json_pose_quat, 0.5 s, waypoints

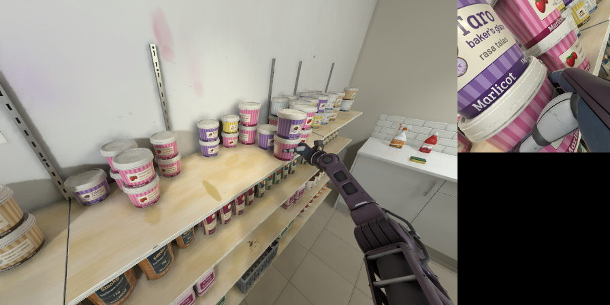R 713 -408 1375, 70 70 -17, 71 -71 0, 81, tips 13 -9 103, 17 96 100, 3 95 102, -11 94 100, -24 89 85. Base. Head -11 28. Camera 141 -22 1685, 87 -17 -47, -19 -98 0
{"arm": {"position": [0.713, -0.408, 1.375], "rotation": [0.247, -0.707, -0.292, -0.595], "gripper": 0.081, "thumb": [0.013, -0.009, 0.103], "index": [0.017, 0.096, 0.100], "middle": [0.003, 0.095, 0.102], "ring": [-0.011, 0.094, 0.100], "little": [-0.024, 0.089, 0.085]}, "base": [0.000, 0.000, 0.000], "head": [-0.191, 0.488]}

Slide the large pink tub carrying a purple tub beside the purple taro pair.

{"arm": {"position": [0.705, -0.356, 1.375], "rotation": [0.246, -0.711, -0.292, -0.590], "gripper": 0.077, "thumb": [0.014, 0.026, 0.106], "index": [0.017, 0.079, 0.105], "middle": [0.003, 0.083, 0.104], "ring": [-0.010, 0.087, 0.102], "little": [-0.024, 0.088, 0.085]}, "head": [-0.189, 0.488]}
